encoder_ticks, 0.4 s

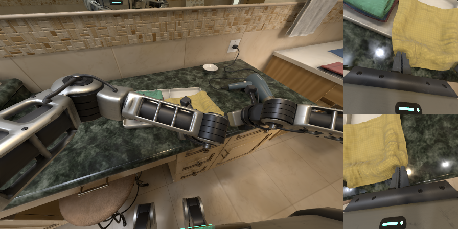R joints 43 78 -64 133 -141 56 55, 419 -271 54, 60 11 -79, 17 -99 0, 2. L joints 81 -8 -102 100 -133 100 119, 387 -91 55, 60 11 -79, 17 -98 0, 2. Torso joints 321. Base. Head -6 48. Camera 118 -8 438, 67 -7 -74, -10 -99 0
2539,2939,1321,3556,448,2687,2678,2,2970,1957,885,3181,530,3183,3405,2,321,0,0,2048,1980,2593

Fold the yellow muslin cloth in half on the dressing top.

2650,2931,1396,3559,640,2805,2594,4,3075,1979,957,3199,649,3192,3366,4,321,0,0,2048,1980,2593
